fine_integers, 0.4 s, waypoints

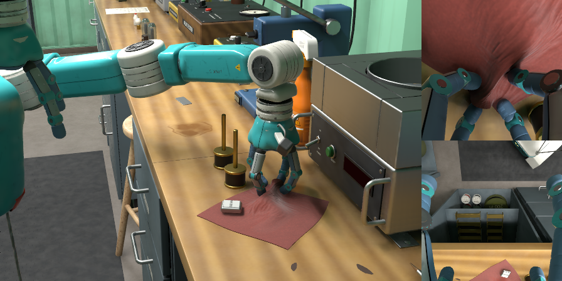R 455 -65 1086, 0 0 -100, 0 100 0, 126, tips 0 -73 123, 72 0 123, 0 72 123, -72 0 123. L 660 281 893, 0 0 -100, -14 -99 0, 40, tips 0 30 123, 23 0 123, 0 -24 124, -17 0 122. Camera 1034 -528 1345, -48 79 -38, 85 52 -1
45458,-6499,108631,-11,31410,24,12610,0,-7254,12322,7236,0,12329,0,7236,12329,-7235,0,12329,66024,28115,89282,-31323,2268,-61,3991,0,2975,12289,2299,0,12277,0,-2356,12357,-1656,0,12249

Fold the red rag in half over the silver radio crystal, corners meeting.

45514,-6479,108633,-14,31419,14,12610,0,-7253,12323,7235,0,12329,0,7235,12329,-7235,0,12329,65982,28153,88910,-31300,2262,50,2887,0,2970,12303,2400,0,12360,0,-1128,12417,-1696,0,12271
